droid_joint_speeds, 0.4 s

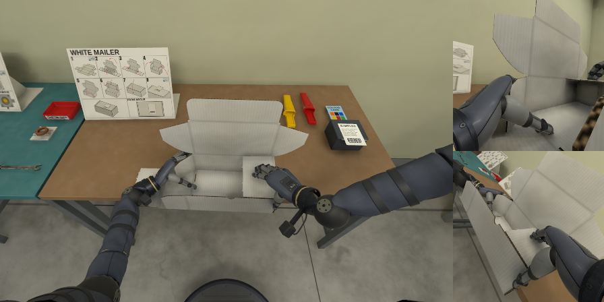R joints 89 45 -146 125 149 49 -57, 429 -119 896, 28 22 -93, 78 52 35, 96, tips 15 -12 123, 17 104 124, 0 111 125, -13 107 122, -28 103 103. L joints 10 8 4 62 111 -61 -72, 541 120 840, 22 -88 -42, -76 11 -64, 96, tips 34 13 122, 23 -108 123, 4 -106 125, -12 -107 122, -28 -105 102. Torso joints 779. Base. Head 0 52. Camera 123 1 1483, 62 0 -79, 0 -100 0

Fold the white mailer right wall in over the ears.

[-0.08, 0.44, 0.32, -0.31, -1.19, -1.28, 0.31, 0.07, 0.000, 0.000, 0.000, 0.000, -0.004, 0.000, 0.001, -0.011, 0.001, 0.000, 0.000, 0.000, 0.000, 0.000, 0.000, 0.01, 0.00, 0.01, -0.01, 0.01, 0.00, -0.01, 0.00, -0.003, 0.000, -0.001, -0.001, 0.001, 0.003, 0.000, 0.000, 0.000, 0.000, 0.000, 0.000, 0.000, 0.000, 0.000, -0.001, 0.001, 0.000, 0.001, 0.00, 0.00]
